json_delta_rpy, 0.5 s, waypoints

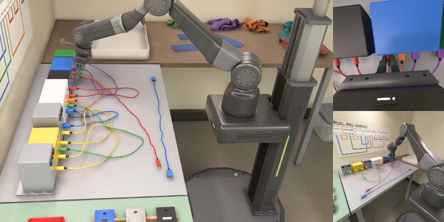R 742 -253 849, 25 0 -97, 0 -100 0, 12. Base. Camera 564 1259 1689, -13 -82 -56, -99 11 6

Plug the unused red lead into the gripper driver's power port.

{"arm": {"position": {"x": 5.1, "y": -0.5, "z": -0.2}, "rotation": {"roll": -0.2, "pitch": -0.9, "yaw": -0.1}, "grip": 0.00}, "base": {"forward": 0.2, "left": -0.1, "turn_left": 0.0}}
